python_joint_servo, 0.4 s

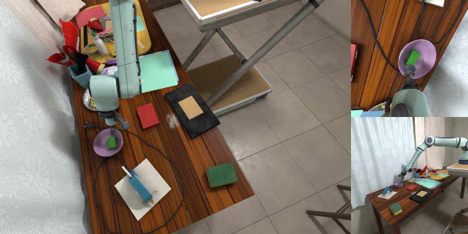R joints -40 75 14 71 -45 18 134, 824 460 75, 28 25 -93, 73 57 37, 40. Camera 658 799 675, -11 -45 -89, -93 37 -7
arm.servo_j([-0.693, 1.301, 0.237, 1.232, -0.787, 0.309, 2.331])
arm.gripper.move(0.040)

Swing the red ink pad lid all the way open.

arm.servo_j([-0.810, 1.150, 0.123, 1.568, -0.717, 0.190, 2.362])
